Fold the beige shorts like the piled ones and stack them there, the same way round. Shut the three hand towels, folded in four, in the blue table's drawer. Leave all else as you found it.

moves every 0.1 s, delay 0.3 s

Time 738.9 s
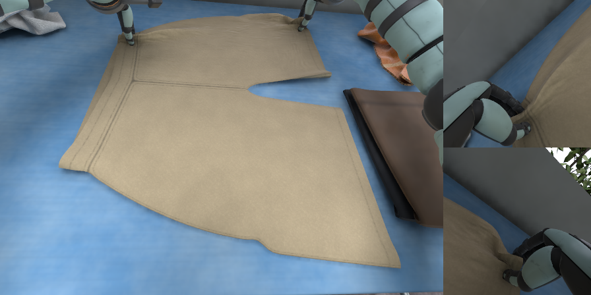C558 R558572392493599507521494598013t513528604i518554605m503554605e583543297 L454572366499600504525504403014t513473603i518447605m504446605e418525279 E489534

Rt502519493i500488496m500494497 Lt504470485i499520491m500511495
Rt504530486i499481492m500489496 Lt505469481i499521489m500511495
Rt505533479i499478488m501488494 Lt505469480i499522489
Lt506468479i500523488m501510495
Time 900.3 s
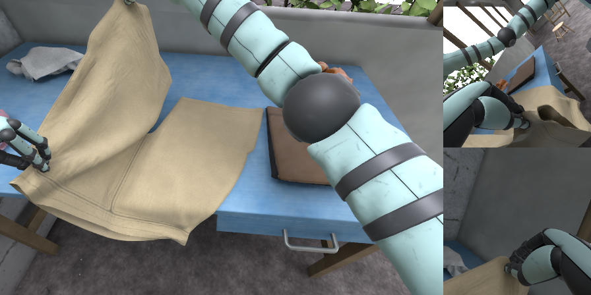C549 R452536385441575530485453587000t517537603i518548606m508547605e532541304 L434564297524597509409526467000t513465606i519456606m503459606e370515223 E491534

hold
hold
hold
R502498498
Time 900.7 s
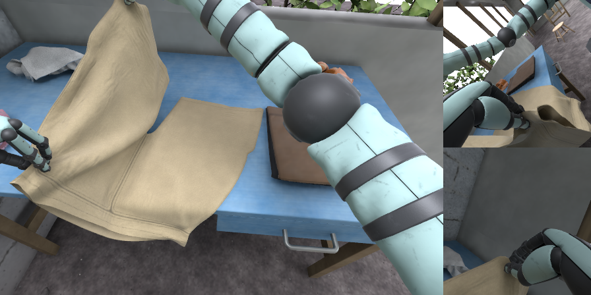C549 R452535385441575530485453587000t517537603i518548606m508547605e532541304 L434564297524597509409526467000t513465606i519456606m503459606e370515223 E491534

hold
hold
hold
R508502498498500502500 L507500497500501501500
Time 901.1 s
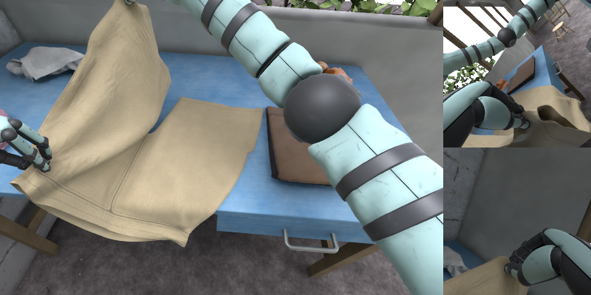C549 R452535385441575530485453587000t517537603i518548606m508547605e532541304 L434564297524597509409526467000t513465606i519456606m503459606e370515223 E491534

R516506498496500504500 L514503496499502502500e502497511
R524511499494499506500 L520507496499503504500e503495515
R529515499492499507500 L524509495499503505500e506492519
R531517498491500508500 L526510495499503505500e507492522
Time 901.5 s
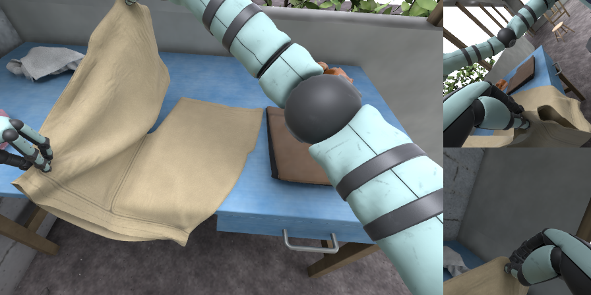C549 R454537385440574528486455588000t517537603i518548606m508547605e536544305 L436564297524597508409525468000t513465606i519456606m503460606e371515225 E491534

R530517498491500508500 L525512494498504505500e508493524
R528518498492500508500 L524513494498503505500
R528520497493500508500 L524513495499502504500
R528520497494500508500 L524513495499502504500
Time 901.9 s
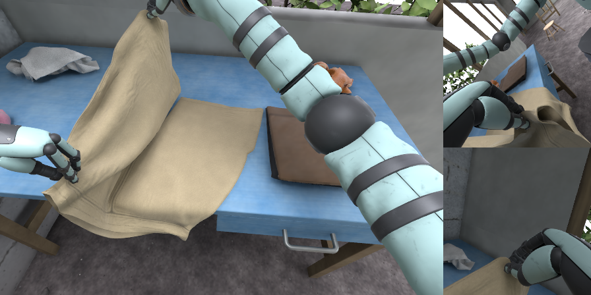C549 R465544384431570520490464593000t517537603i518548606m508547605e548554306 L445570295517598505406517472000t513465606i519456606m503460606e373511234 E491534

R527521497494500508500 L523515495499502505500
R526522496494501507500 L522516495499501505500
R525522496494501507500 L522517495499501505500
R525522496495501507500 L522517495499501504500
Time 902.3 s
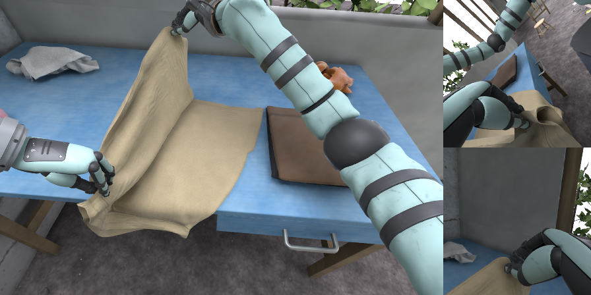C549 R477553383424563514494472596000t517537603i518548606m508547605e559565304 L455576293510600502404510475000t513465606i519456606m503460606e380506244 E491534

R525523496495501508500 L522517495499501504500
R525523496495501509500 L522517495499501506500
R525522495496501509500 L521517495499501506500
R526522495496502509500 L520518495499500506500
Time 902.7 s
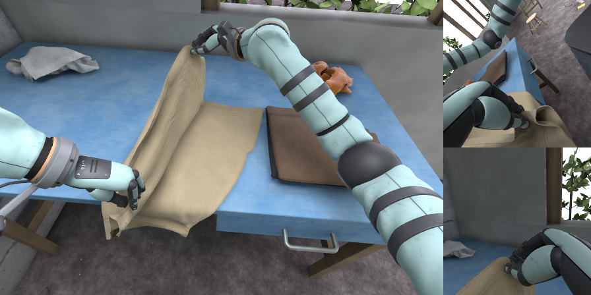C549 R488563381417555510499480598000t517537603i518548606m508547605e568575300 L465585291503600500403503476000t513465606i519456606m503460606e392500256 E491534

R525521495497502510500 L520518495499500507500
R524522495497502510500 L520518495498500507500
R523521495497502510500 L520518495498500506500
R518516496497502507500 L515514496499500505500
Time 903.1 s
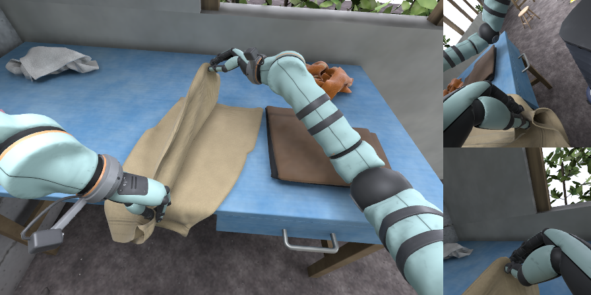C549 R499573380410543510504486599000t517537603i518548606m508547605e576585293 L473594289493600498403493477000t513465606i519456606m503460606e413492267 E491534

R511510497498501504500 L509509497500500503500
R504504497
R500499498500500501500
hold
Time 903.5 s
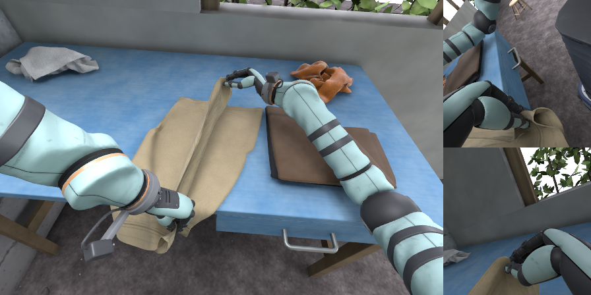C549 R507582378406532511508491599000t517537603i518548606m508547605e580591287 L480601288484599496404483478000t513465606i519456606m503460606e431491272 E491534

hold
hold
R500498499
hold
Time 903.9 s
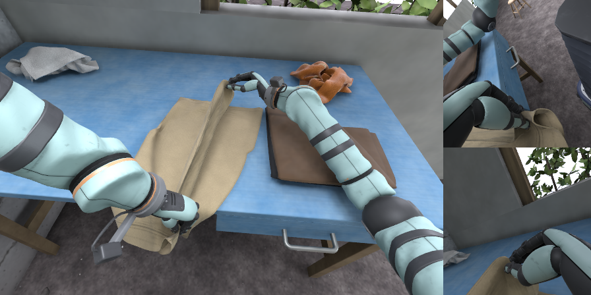C549 R508583378405531511508491599000t517537603i518548606m508547605e580592287 L481602288484599496404483478000t513465606i519456606m503460606e432491272 E491534

L499499499
hold
hold
L500499498
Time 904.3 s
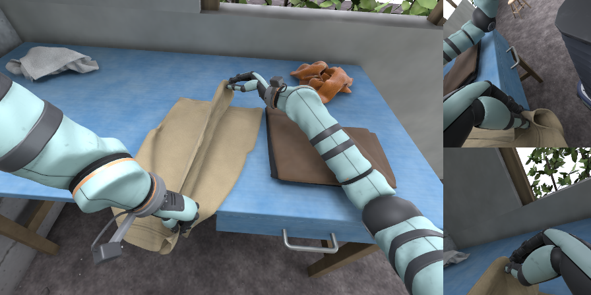C549 R508583378405531511508491599000t517537603i518548606m508547605e580592287 L481602288484599496404483478000t513465606i519456606m503460606e432491272 E491534

hold
hold
hold
hold
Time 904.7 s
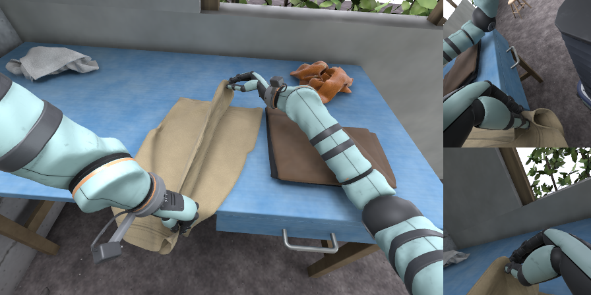C549 R508583378405531511508491599000t517537603i518548606m508547605e580592287 L481602288484599496404483478000t513465606i519456606m503460606e432491272 E491534

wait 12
Li494532480m502516490
Lt504464479i496525486m501510493
Lt501487493i498507495m501498497
Lt499507498i499492500m500488499
Lt499511499i499489500m500487500
Lt499512499i499490499m499488500
Li500495499
Lt500503500m500499500
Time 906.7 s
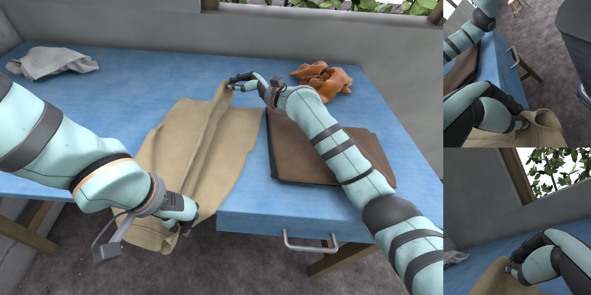C549 R508583378405531511508491599000t517537603i518548606m508547605e580592287 L481602288484599496404483478001t513466604i518452606m504453604e432491272 E491534

Lt500503500i500498500m500498500
Lt500504501i500496501m500497501
hold
hold
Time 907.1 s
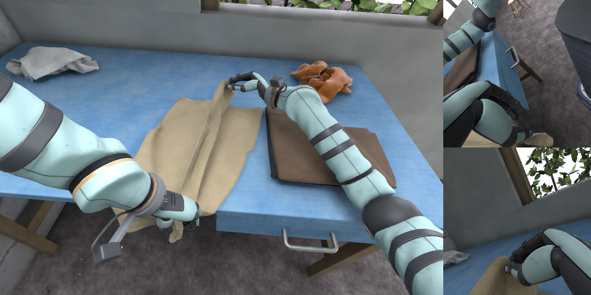C549 R508583378405531511508491599000t517537603i518548606m508547605e580592287 L481602288484599496404483478019t512476604i518445605m503445605e432491272 E491534

L500498499
L501491499501500498500t501502500i500498500m500498500
L503483500502500494500t501501500i500499500m500499500
L500479503503500490500t500505500i500496500m500495500
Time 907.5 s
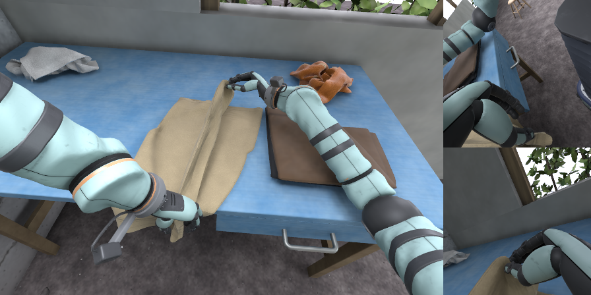C549 R508583378405531511508491599000t517537603i518548606m508547605e580592287 L481602288484599496404483478025t512480605i518442606m503442606e432491272 E491534

L493478507503500486500t500501500i500499500m500499500
L485480512503500485500t500506500i500494500m500494500
L477483518503500485500t500501500i500499500m500500499e425544486
L474487522504500485500t500506500i500494500m500494500e429556482
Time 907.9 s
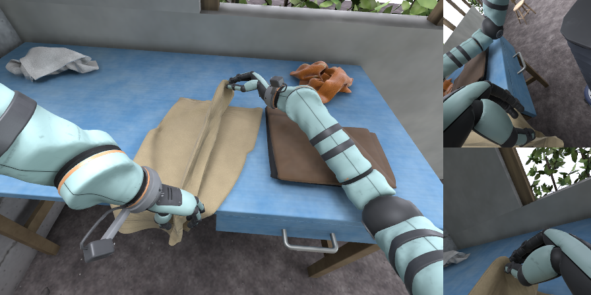C549 R508583378405531511508491599000t517537603i518548606m508547605e580592287 L481595289495600499403495477030t513482605i518439606m503439606e415493269 E491534

L475490524504500485500t500501500i500500499m501500500e440562481
L477495527504500485500t500506500i500494500m500494500e457559485
Re498499500 L481498529504500485500t500501500i500499500m500499500e472554490
L485500532504500486500t500506500i500494500m500494500e483550497
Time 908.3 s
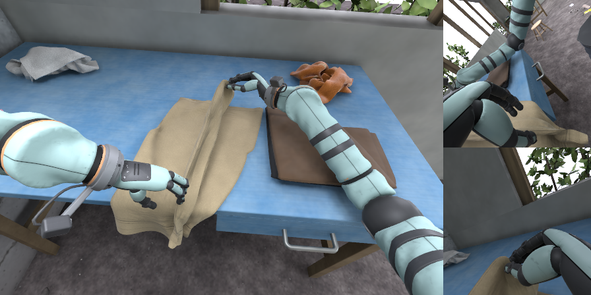C549 R508583378405531511508491599000t517537603i518548606m508547605e581592287 L473588298518598504404518478038t512486605i518435606m503435605e386514261 E491534

L487502535503500486500t500501500i500499500m500499500
L489504539503499485500t500506500i500495500m500495500
L490505540504499486500t500502500i500499500m500499500
L493505533503500489500t500504500i500496500m500496500
